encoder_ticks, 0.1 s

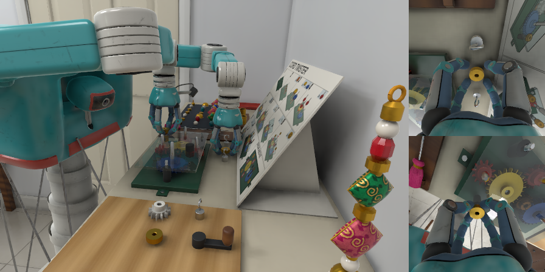R joints 103 15 -77 104 96 -84 -158, 297 68 65, 0 0 -100, -4 -100 0, 19, tips 0 -16 122, 16 0 122, 0 17 122, -16 0 123. L joints 86 40 -75 96 -92 86 127, 469 109 14, 0 0 -100, 59 81 0, 39, tips 0 27 123, 26 0 123, 0 -26 123, -26 0 123. Torso joints 330. Base. Camera 595 -604 314, -24 91 -34, 96 27 3
3221,2216,1174,3227,3143,1093,246,19,0,-16,122,16,0,122,0,17,122,-16,0,123,3021,2506,1189,3141,1003,3022,3493,39,0,27,123,26,0,123,0,-26,123,-26,0,123,330,0,0,2048

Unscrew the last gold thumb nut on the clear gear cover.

3219,2216,1176,3226,3143,1092,234,4,0,-10,119,6,0,118,0,7,118,-6,0,119,3021,2506,1189,3141,1002,3021,3493,39,0,26,123,26,0,123,0,-26,123,-26,0,123,330,0,0,2048
